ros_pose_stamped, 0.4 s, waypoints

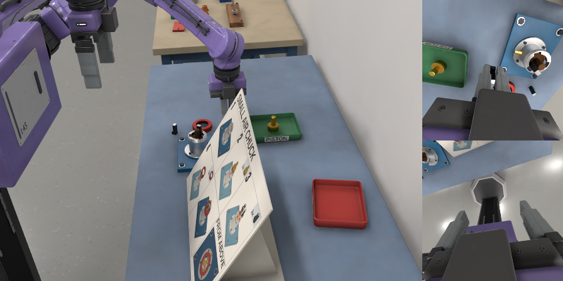R 342 -107 422, 0 0 -100, 0 -100 0, 94. L 564 220 110, 0 -1 -100, -99 -15 0, 11. Base. Camera 626 -940 835, -8 82 -57, 100 6 -5
right_pose: {position: {x: 0.3424, y: -0.1068, z: 0.4219}, orientation: {x: -1.000, y: 0.000, z: 0.000, w: 0.000}}
right_gripper: {position: 0.0940}
left_pose: {position: {x: 0.5642, y: 0.2196, z: 0.1096}, orientation: {x: 0.759, y: -0.651, z: 0.000, w: 0.003}}
left_gripper: {position: 0.0108}
base: {forward: 0.0000, left: 0.0000, turn_left: 0.000}

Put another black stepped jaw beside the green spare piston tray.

right_pose: {position: {x: 0.3425, y: -0.1066, z: 0.4217}, orientation: {x: -1.000, y: 0.000, z: 0.000, w: 0.000}}
left_pose: {position: {x: 0.5775, y: 0.2293, z: 0.0389}, orientation: {x: 0.745, y: -0.667, z: 0.001, w: 0.001}}
left_gripper: {position: 0.0000}
base: {forward: 0.0001, left: 0.0000, turn_left: 0.000}
